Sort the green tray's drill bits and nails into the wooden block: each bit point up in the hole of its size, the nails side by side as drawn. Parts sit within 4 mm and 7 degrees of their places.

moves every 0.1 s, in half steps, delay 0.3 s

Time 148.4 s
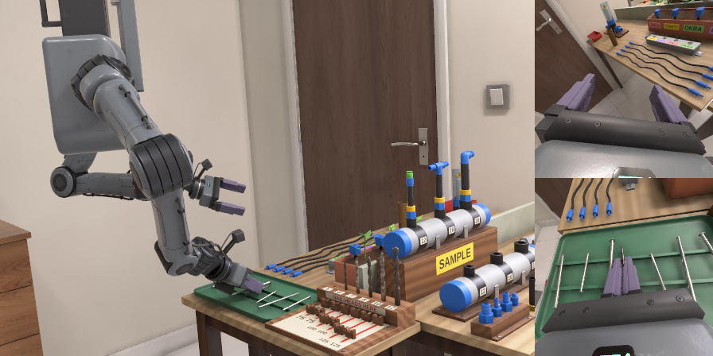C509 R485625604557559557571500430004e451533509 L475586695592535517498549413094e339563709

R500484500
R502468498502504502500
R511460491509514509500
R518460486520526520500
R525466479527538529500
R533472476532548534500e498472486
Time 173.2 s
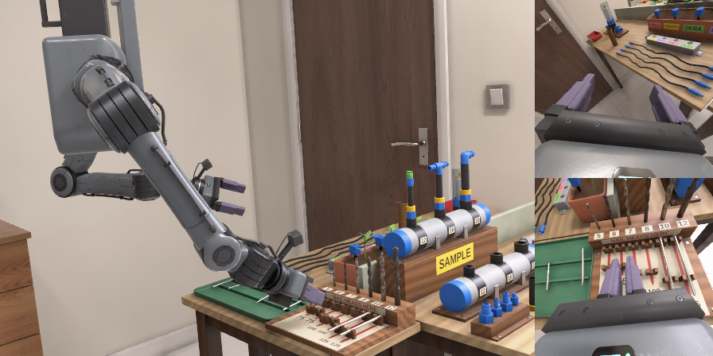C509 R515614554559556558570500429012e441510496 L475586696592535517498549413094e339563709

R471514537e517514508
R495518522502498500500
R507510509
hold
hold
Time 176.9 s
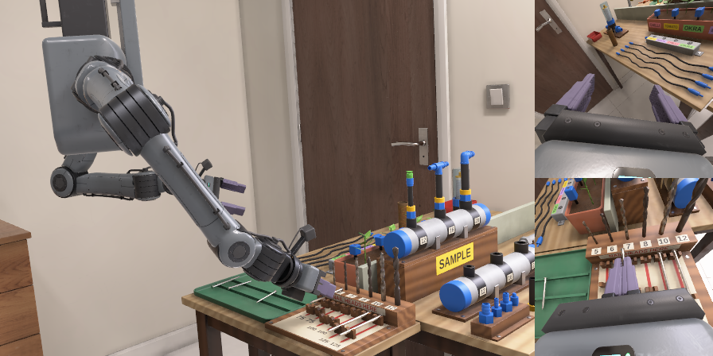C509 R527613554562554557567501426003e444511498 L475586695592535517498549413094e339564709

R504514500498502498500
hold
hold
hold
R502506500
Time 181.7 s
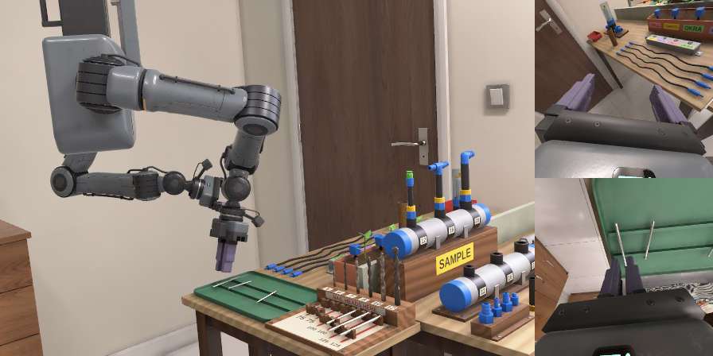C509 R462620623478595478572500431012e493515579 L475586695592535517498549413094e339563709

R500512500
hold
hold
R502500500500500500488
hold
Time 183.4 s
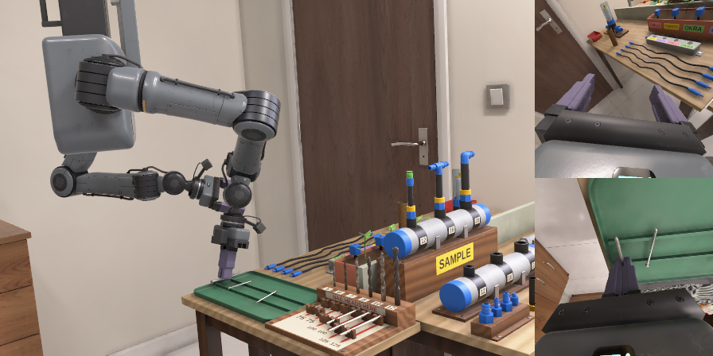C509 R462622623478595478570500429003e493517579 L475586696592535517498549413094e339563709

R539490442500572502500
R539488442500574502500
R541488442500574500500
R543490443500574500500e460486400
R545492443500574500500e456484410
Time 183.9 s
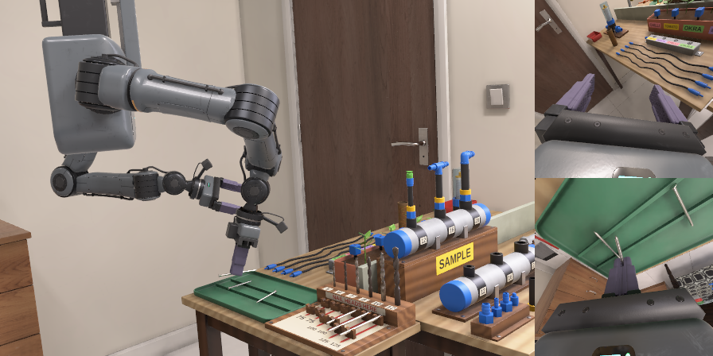C509 R472617609469595494518500402003e491514553 L475586695592535517498549413094e339563709

R547492445500572498500
R549494445500572500500
R549496445500572500500
R551498446500574500500
R553500444500574500500
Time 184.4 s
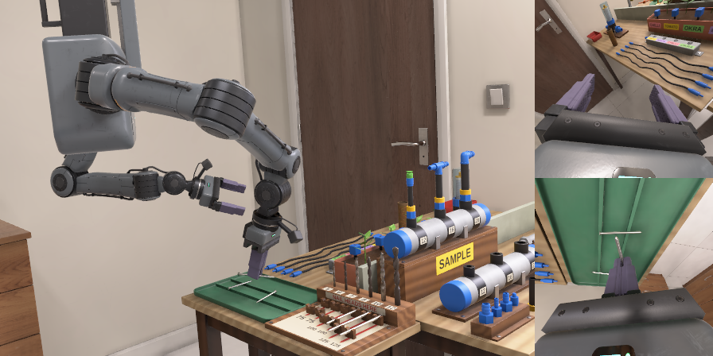C509 R484614594473595516449500414003e479511526 L475586695592535517498549413094e339563709

R553502444500572500500
R555502446500572498500
R555504446500574498500e465490470
R555506444500574500500
R557506444500574500500
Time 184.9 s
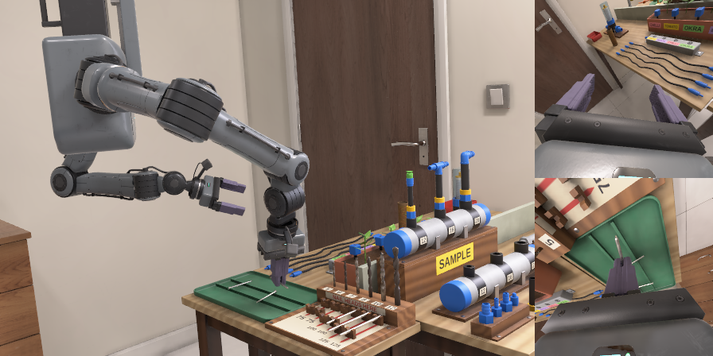C509 R499614578490595530405500468003e466509511 L475586695592535517498549413094e339563709

R557508444500574500500
R557508442500574500500
R557506444500572498500
R548508451500562500500
R537510460500550500500
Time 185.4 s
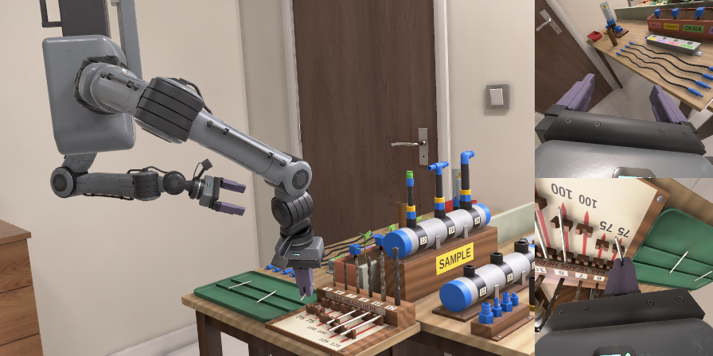C509 R515616563512595529408500539003e458509504 L475586695592535517498549413094e339564709

R527514479500530500500
R515520494500512500500
R506514501498504500500
hold
hold
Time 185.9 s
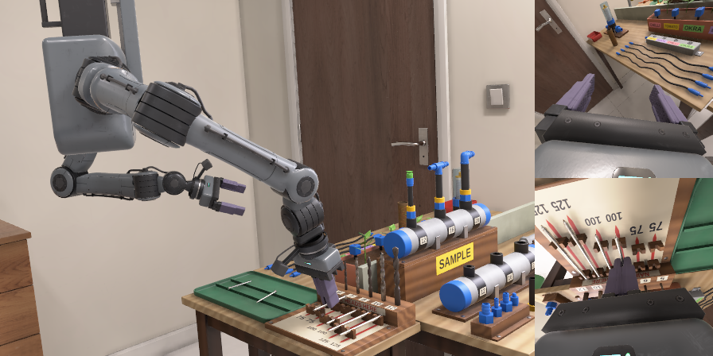C509 R526619552523595521434499575003e457510504 L475586695592535517498549413094e339564709

R500500500
R500502500
R502508502
R502514502
R502516502
R502512500
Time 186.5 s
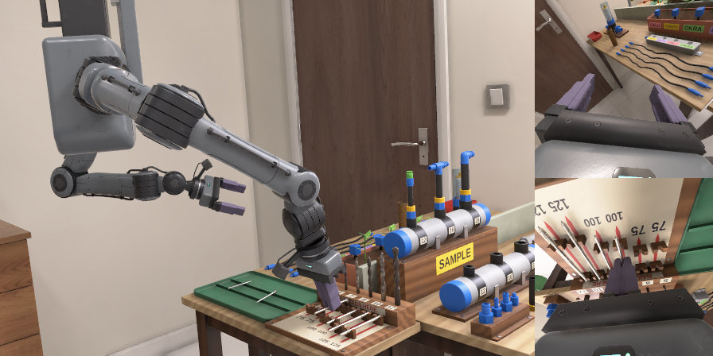C509 R526620553524595520435500576003e458511505 L475586695592535517498549413094e339564709

R500508500
R500504500500500500510
R500502500500500500509
hold
hold
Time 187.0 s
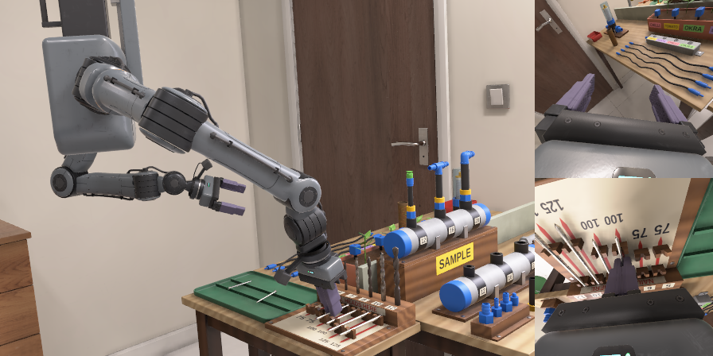C509 R526623553524595520435500576003e459513506 L475586695592535517498549413094e339564709

hold
hold
hold
hold
R496484498
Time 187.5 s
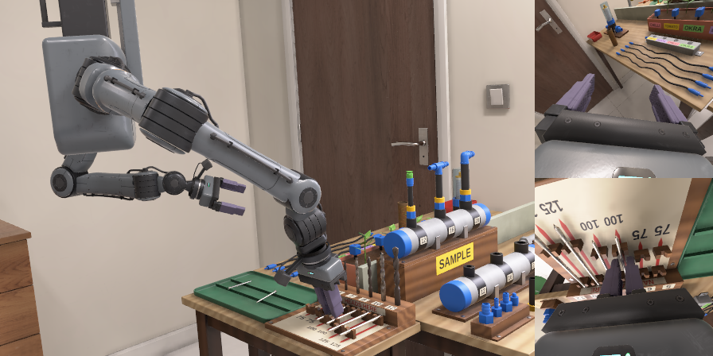C509 R526624553524595520435500576012e459513506 L475586695592535517498549413094e339564709

R491470495498496498500e488478486
R482468496491482489500
R475474503482466480500
R467482508475452475500
R466484514471444470500
R466486516470440466500
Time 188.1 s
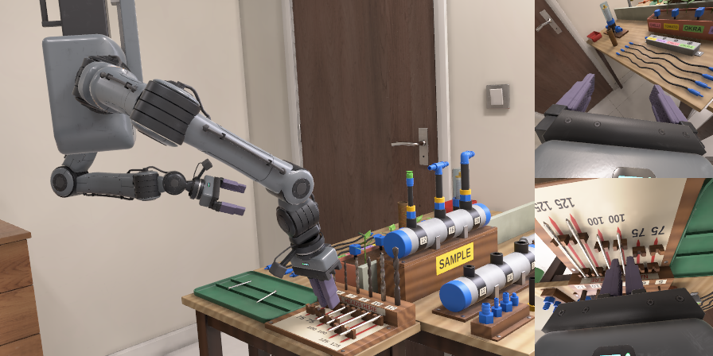C509 R524618552528594518428508569012e456510504 L475586695592535517498549413094e339563709

R466486514468440466500
R466486516468440468500
R466488518470440468500
R466488518470438466500
R465488520470438466500
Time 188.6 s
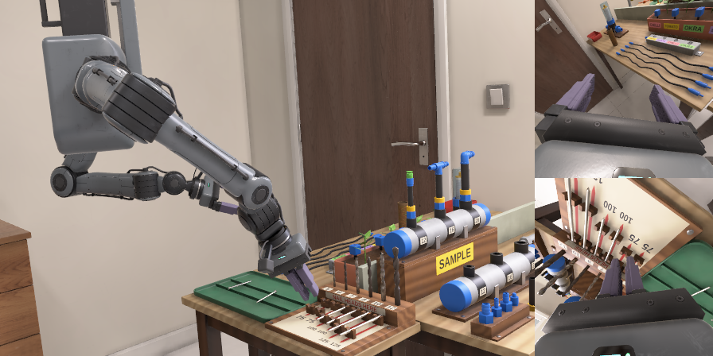C509 R514613556547587512412545516012e447507498 L475586695592535517498549413094e339563709

R467490522470440466500
R469492522468440466500
R469494522468438466500
R469496526470438466500
R469496526470440466500
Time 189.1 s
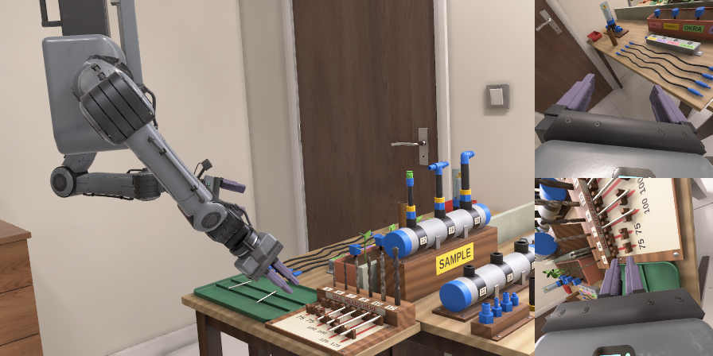C509 R504611562564574521440565454012e439506494 L475586695592535517498549413094e339563709

R468500528468440466500
R468502528468440466500e506508503
R468504528470438466500e508504503
R468504528470438466500
R464506530470440466500
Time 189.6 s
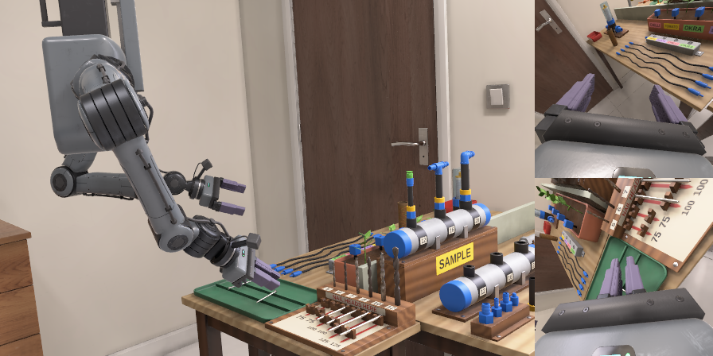C509 R495610569568562539499554416012e437508494 L475586695592535517498549413094e339563709

R464508530470440466500
R466510528470442468500
R473512525473448473500
R481516524479458477500
R493520521488476486500
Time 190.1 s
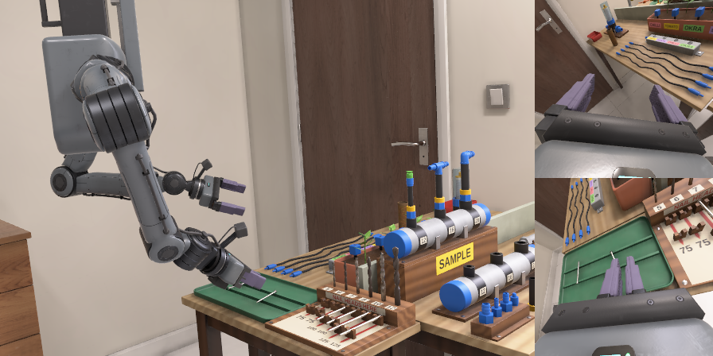C509 R486611577558556560561519423012e438510495 L475586696592535517498549413094e339563709

R504522517495492495500
R505514509
hold
hold
hold
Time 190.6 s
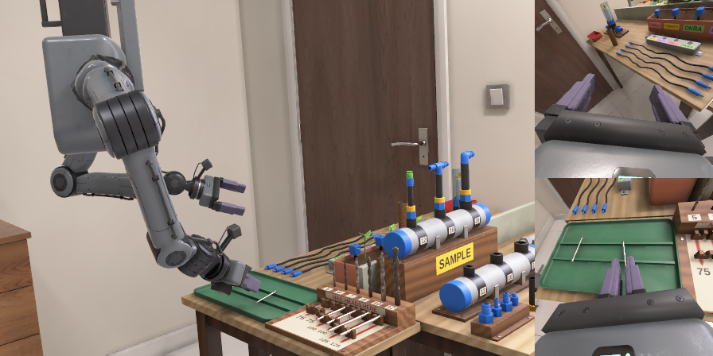C509 R483616583549557566580500440012e441513497 L475586696592535517498549413094e339563709

hold
R505504507
R512508516
R521516529
R528524538
R530528538
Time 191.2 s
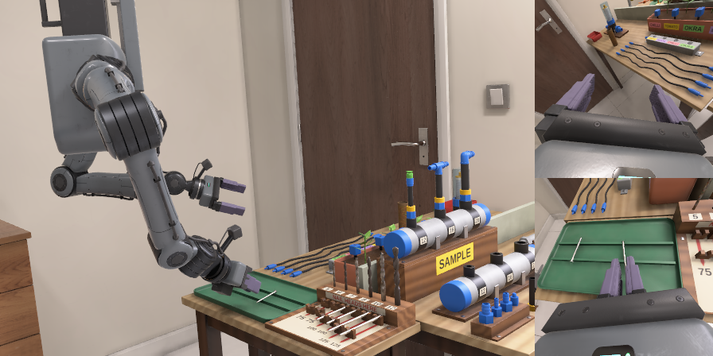C509 R484617583550557566580500440012e442514497 L475586695592535517498549413094e339563709

R526526533
R517518524
R510512513
R505508507
hold
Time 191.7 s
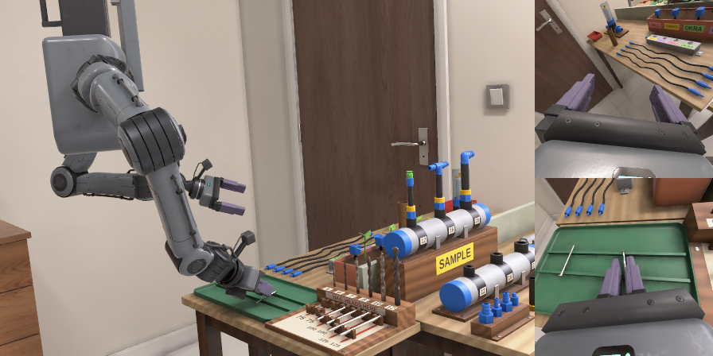C509 R490623592549557566580500440012e450522503 L475586696592535517498549413094e339563709

hold
R500500500500500500488
hold
hold
hold
hold
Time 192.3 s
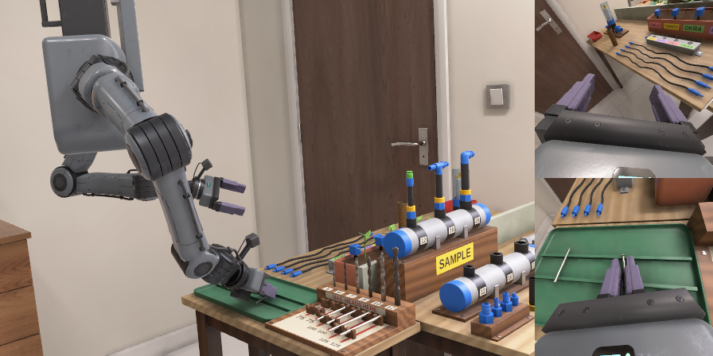C509 R492625594550557566580500440012e452524505 L475586695592535517498549413094e339563709

hold
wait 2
R500486500
R504470497500502500500
R523466477500506500500
R543468457500508500500
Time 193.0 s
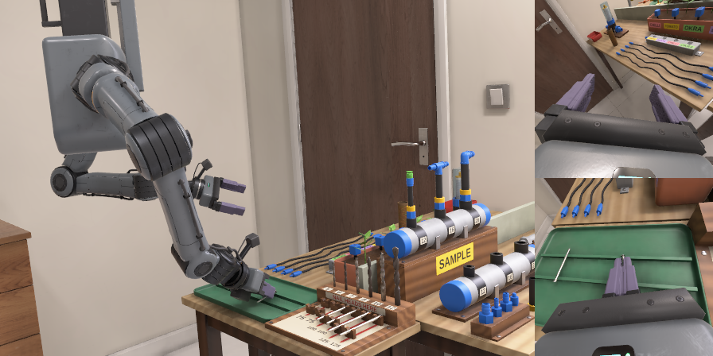C509 R492625594550557566580500440003e452524505 L475586695592535517498549413094e339563709

R566478433500512500500
R582488417500516500500
R587492410500516500500
R587492412500516500500
R578494421500516500500
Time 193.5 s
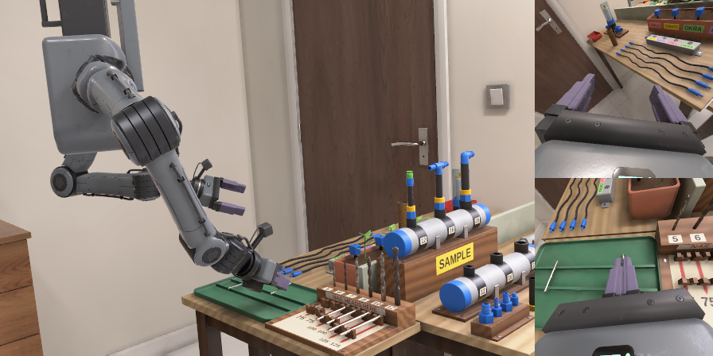C509 R504617583555557561575500434003e448516501 L475586695592535517498549413094e339563709

R562500439500512500500
R538508466500508500500
R519516490
R506514501
hold
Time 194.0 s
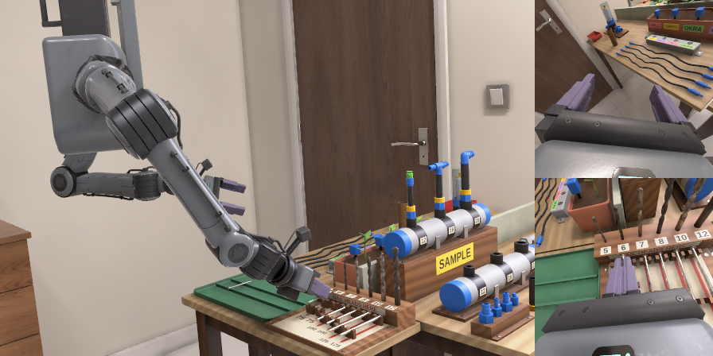C509 R524616562562557554565500424003e447513499 L475586695592535517498549413094e339563709

hold
hold
R502508502
R502516502
R502516502
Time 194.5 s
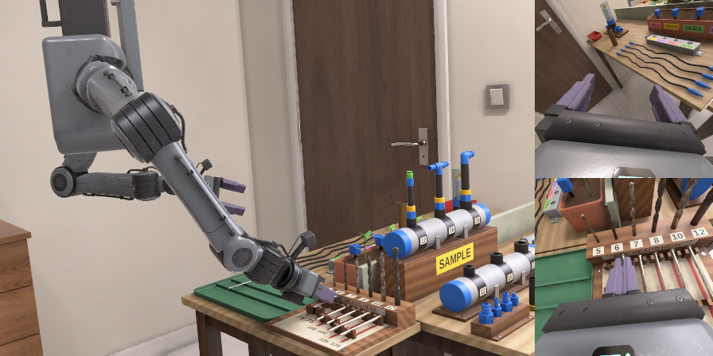C509 R525618562563557553565500424003e448515500 L475586695592535517498549413094e339563709

R502512502
R502506500
R502504500500500500510
hold
hold
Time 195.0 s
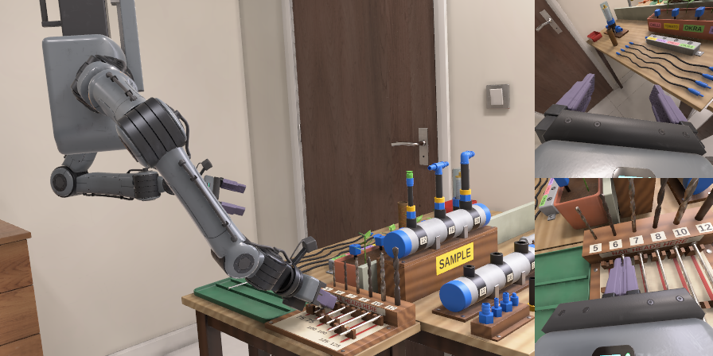C509 R526621562563557553565500424003e450517502 L475586695592535517498549413094e339563709

hold
hold
hold
hold
hold
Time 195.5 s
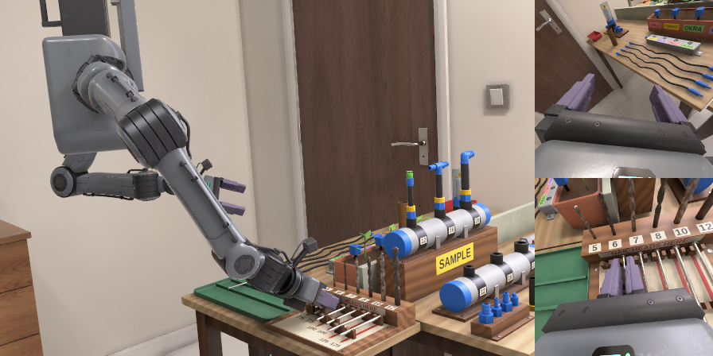C509 R526622562563557553565500424013e450518502 L475586695592535517498549413094e339563709

R494486499
R486472500498500504500
R466470516488500515500
R443476538479500526500
R420486563471502537500
R404492579464502546500
R401494587462500548500e563498532
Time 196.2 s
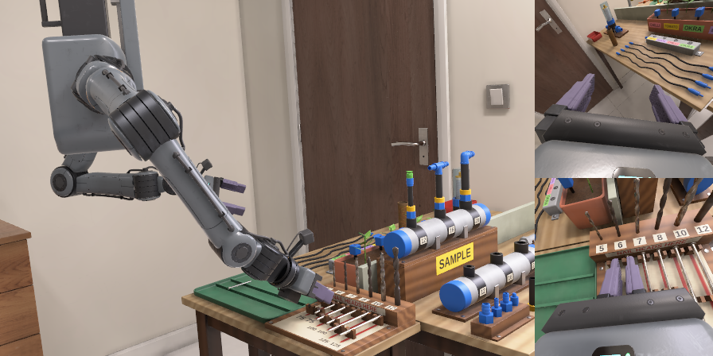C509 R522617564560562551565500424013e447513499 L475586695592535517498549413094e339563709

R405494585462500548500e609500565
R412496582462502548500e637508603
R418498581462502546500e643514636
R419498585462502546500e634518663
R421498585460502546500e611520681
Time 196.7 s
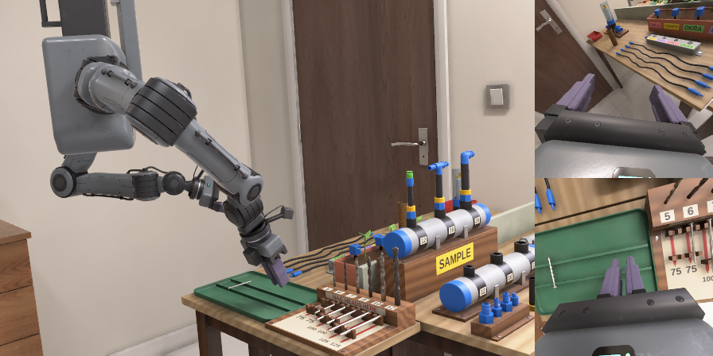C509 R497614585528592526564502423013e458509505 L475587695592535517498549413094e339564709

R426500584463504542500e583514683
R436502579469504537500e558492672
R457508557479502528500e534484635
R486516533488500515500e512502572
R499516512495500505500e501514528
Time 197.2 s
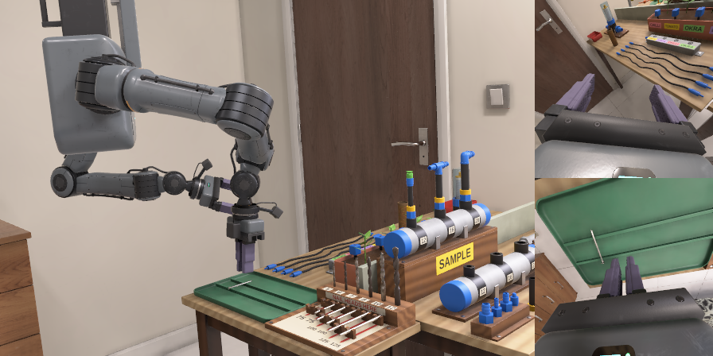C509 R475614607488599492562501421013e490513547 L475586696592535517498549413094e339563709

R500508504e501504512
hold
R502500500
hold
R502506500
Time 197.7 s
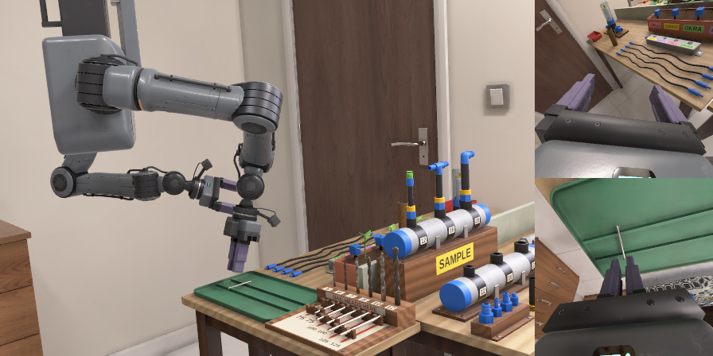C509 R470617615475595481561500421013e494513567 L475586695592535517498549413094e339564709

R504514502
R504526502
R502538502
R502538502
R500528500
